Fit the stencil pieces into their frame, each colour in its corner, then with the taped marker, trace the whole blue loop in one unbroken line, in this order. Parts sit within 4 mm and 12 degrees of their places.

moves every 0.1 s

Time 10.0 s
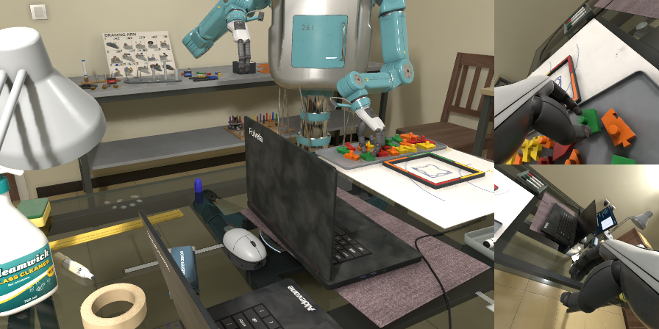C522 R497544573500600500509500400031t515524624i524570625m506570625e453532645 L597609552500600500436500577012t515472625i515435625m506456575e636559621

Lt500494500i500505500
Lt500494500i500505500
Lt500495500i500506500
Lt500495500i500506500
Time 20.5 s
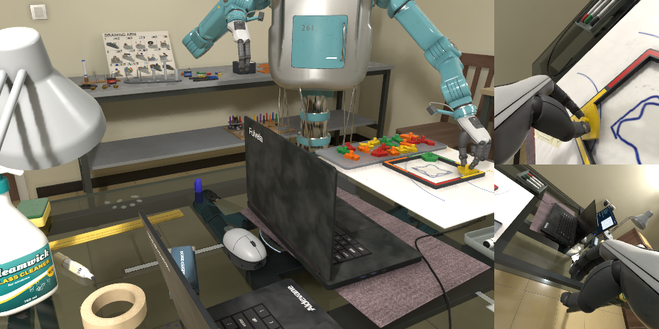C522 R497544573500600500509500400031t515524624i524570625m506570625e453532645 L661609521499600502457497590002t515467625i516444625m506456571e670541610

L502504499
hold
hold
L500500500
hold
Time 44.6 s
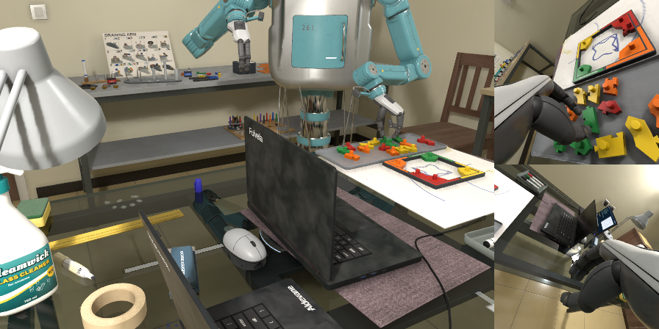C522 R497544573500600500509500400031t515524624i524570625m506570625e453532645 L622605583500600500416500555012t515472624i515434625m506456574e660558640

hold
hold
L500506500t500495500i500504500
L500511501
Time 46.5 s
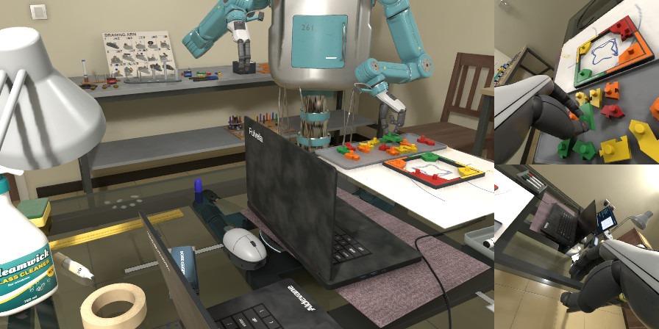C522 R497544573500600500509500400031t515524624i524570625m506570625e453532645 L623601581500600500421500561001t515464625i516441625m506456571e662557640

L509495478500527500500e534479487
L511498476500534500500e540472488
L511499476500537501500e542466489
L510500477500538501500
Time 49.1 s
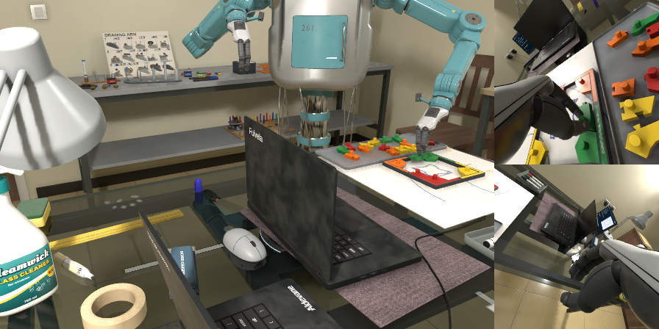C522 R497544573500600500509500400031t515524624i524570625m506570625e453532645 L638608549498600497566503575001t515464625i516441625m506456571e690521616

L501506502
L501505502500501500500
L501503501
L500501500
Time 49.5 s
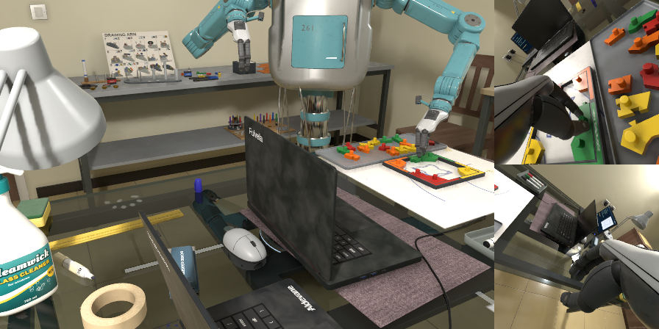C522 R497544573500600500509500400031t515524624i524570625m506570625e453532645 L638610550498600497566503575001t515464625i516441625m506456571e690521616

hold
hold
Lt501497499i500502499
L500499500t500499500i500501500
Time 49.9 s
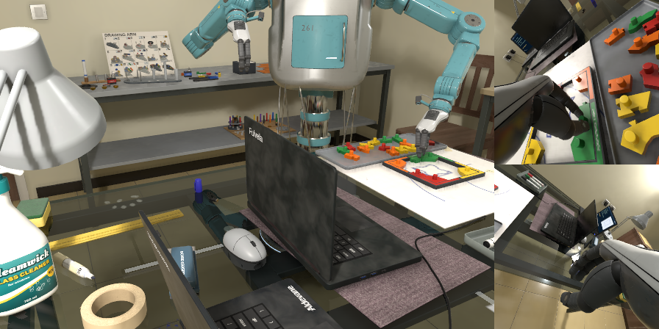C522 R497544573500600500509500400031t515524624i524570625m506570625e453532645 L638610550498600497566503575001t515464625i516441625m506456571e690521616

Lt500501500i500499500
L500497500t500502500i500499500
L500492500t500502500i500498500
L499488501t500503500i499497500
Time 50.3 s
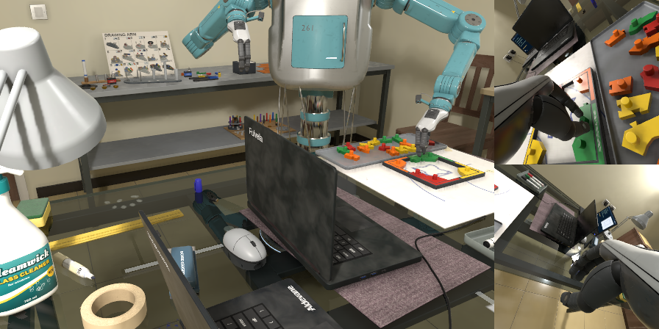C522 R497544573500600500509500400031t515524624i524570625m506570625e453532645 L638608550498600497566503575003t515466625i516440626m506456571e690520616

L490487506500502500500t500507500i499494500m500500501
L478489512500504500500t500506500m500500502
L463493518500508500500i500497500
L451497523501512499500t500501500m500500502
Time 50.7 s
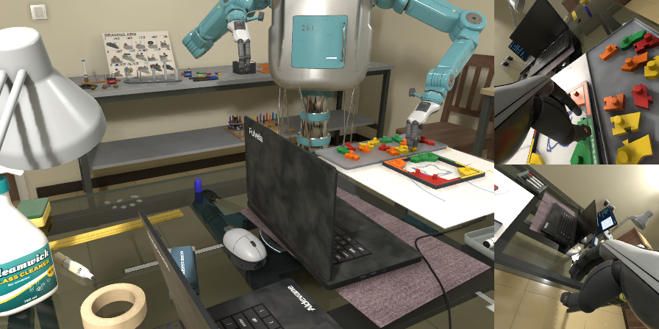C522 R497544573500600500509500400031t515524624i524570625m506570625e453532645 L629604555498600497571503570012t515472625i515435625m506456573e691521617

L446499526501515499500
L445500527501516499500
L446500527501517500500e480516487
L446500527501516500500e478516485
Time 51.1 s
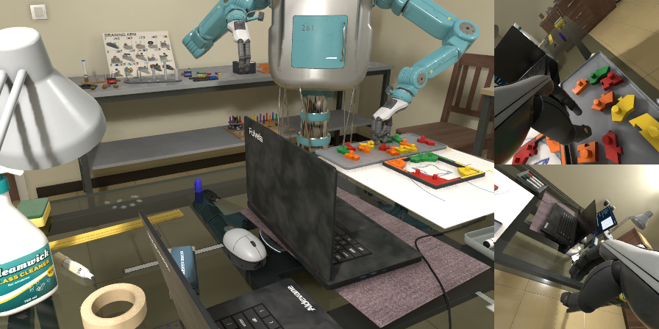C522 R497544573500600500509500400031t515524624i524570625m506570625e453532645 L609604564500600499583501555012t515472625i515434626m506456574e684528613

L449500525501514499500
L455501522501512500500
L468502516501508500500
L481504510500504500500
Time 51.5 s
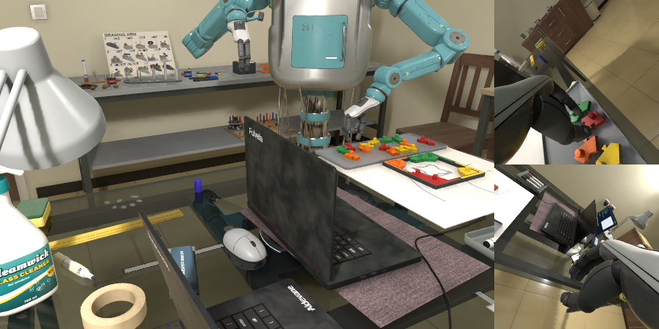C522 R497544573500600500509500400031t515524624i524570625m506570625e453532645 L588604575500600500593500537012t515472625i515434626m506456574e674535608

L491503505
hold
hold
hold
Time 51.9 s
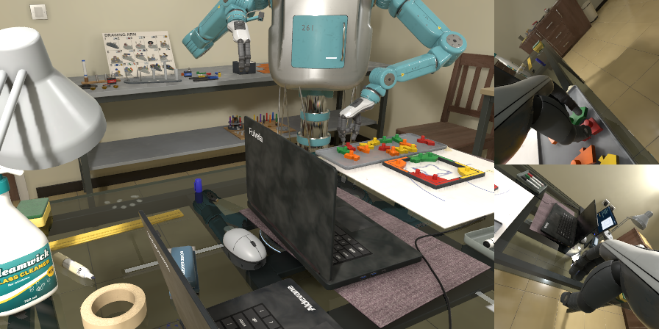C522 R497544573500600500509500400031t515524624i524570625m506570625e453532645 L585605576500600500593500536012t515472625i515434626m506456574e673536608

L500505500t500493500i500505500
L500510500
L500511500t500493500i500506500
L500507500t500494500i500506500
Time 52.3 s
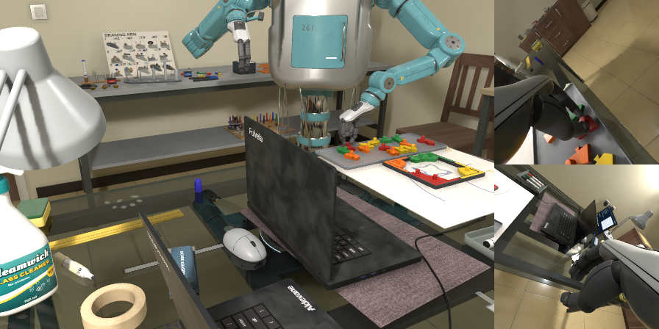C522 R497544573500600500509500400031t515524624i524570625m506570625e453532645 L585609576500600500593500536002t515465625i515440626m506456574e672538609

L500503500t500494500i501506500
L500501500t500497499i500503499
L500501500t501497498i501503498m500501499
Lm500501498
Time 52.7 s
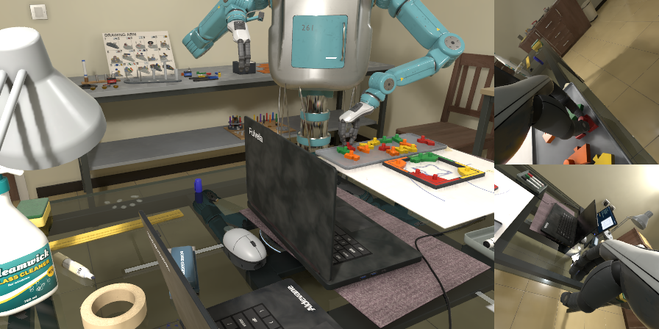C522 R497544573500600500509500400031t515524624i524570625m506570625e453532645 L585609576500600500593500536001t515465625i516441625m506456574e672538609

Lm500500497
Lt500497499
hold
L500496500
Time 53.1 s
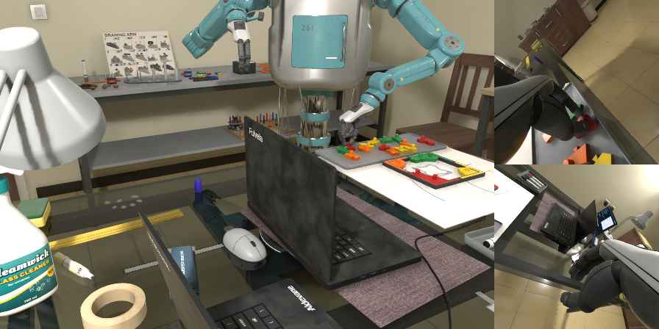C522 R497544573500600500509500400031t515524624i524570625m506570625e453532645 L585609576500600500593500536001t515465624i516441625m506456571e672538609

L500490500
L500484499
L501479499
L506477493501497500500
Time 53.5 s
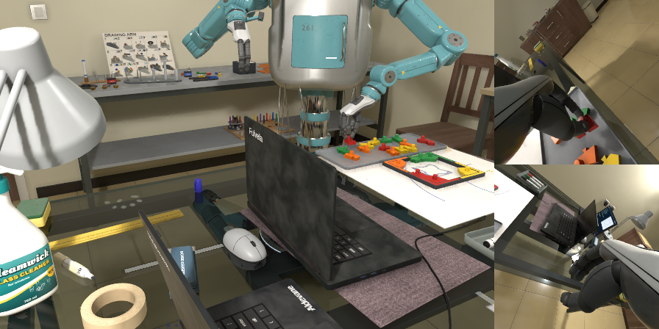C522 R497544573500600500509500400031t515524624i524570625m506570625e453532645 L586603576500600500593500536001t515465624i516441625m506456571e673536608

L514476482500491500500
L525480469500482500500
L533488460500474500500
L537495455500467500500
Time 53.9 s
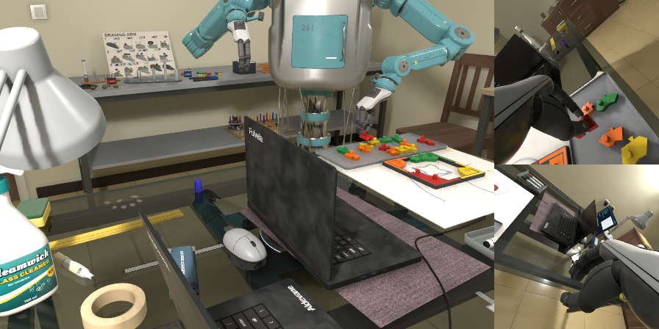C522 R497544573500600500509500400031t515524624i524570625m506570625e453532645 L597595562500600500578500562001t515465624i516441625m506456571e678531609

L537498454500463500500
L536500455500462499500
L535501457500462499500
L534500457499462499500e489508496
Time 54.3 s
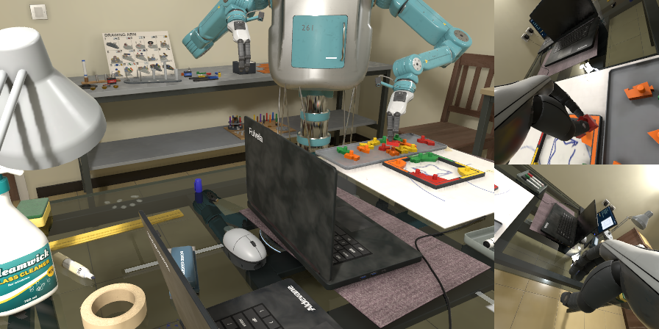C522 R497544573500600500509500400031t515524624i524570625m506570625e453532645 L610594545500600501541499591001t515465624i516441625m506456571e678534611

L534500457499461499500
L535500456499461499500
L536501455500462500500
L536503454499464499500
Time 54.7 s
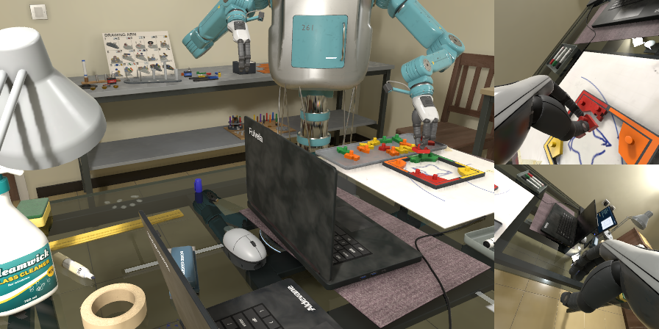C522 R497544573500600500509500400031t515524624i524570625m506570625e453532645 L628595525499600501479499598001t515465624i516441625m506456571e670537606

L536508454499466499500
L531515461499473499500
L522523471500483499500
L513525483500492499500
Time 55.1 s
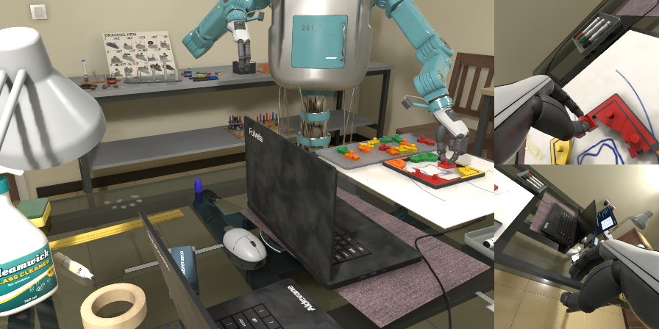C522 R497544573500600500509500400031t515524624i524570625m506570625e453532645 L639602510500600501448499585001t515465624i516441625m506456571e657538598

L505521493t502497500i500502500m500501499
L500514499
L499507500
hold
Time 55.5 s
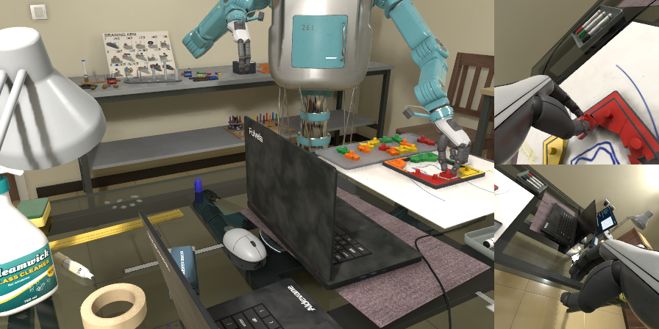C522 R497544573500600500509500400031t515524624i524570625m506570625e453532645 L640607509500600501447500585001t516465625i516441626m506457570e653539596

hold
Lt499497499i500503499
L500500500500501500500
L500500500500506498500
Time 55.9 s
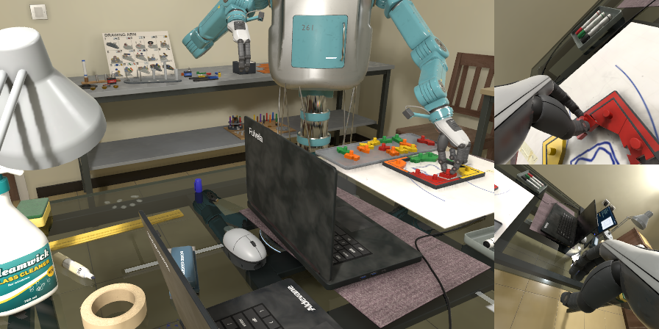C522 R497544573500600500509500400031t515524624i524570625m506570625e453532645 L640607509501600501449500586001t516465625i516441626m506457570e653539596

L500500501500510497500
L500500501501508498500
L500501500
L500502499
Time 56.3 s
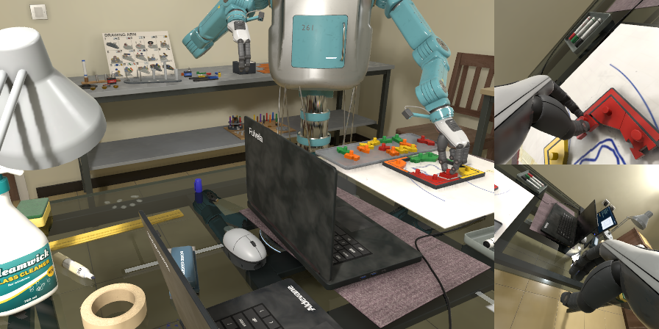C522 R497544573500600500509500400031t515524624i524570625m506570625e453532645 L640607509503600501457500590001t515465625i516441626m506457570e654539597

L500504500
L500504500
L500505499500501500500
L500505498
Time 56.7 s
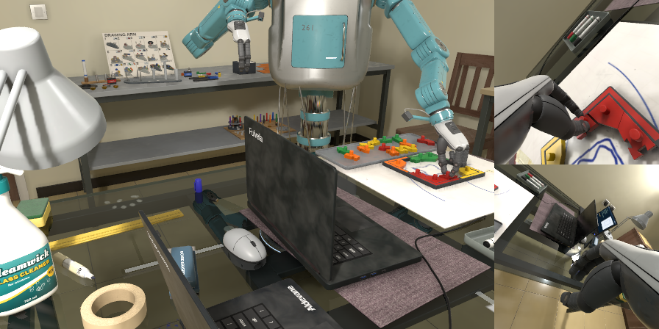C522 R497544573500600500509500400031t515524624i524570625m506570625e453532645 L640609509503600501457500590001t515465625i516441626m506457570e653539597

L499504498
hold
L500501500
hold
